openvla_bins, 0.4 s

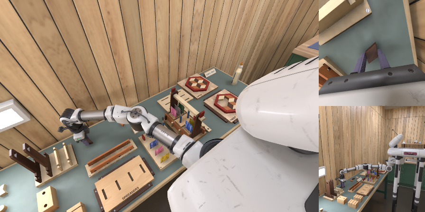R -433 207 908, 4 69 72, -34 -67 66, 33. Base. Camera 809, -4 -69 -72

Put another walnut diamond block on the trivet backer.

128 113 113 128 128 128 53 128 128 128
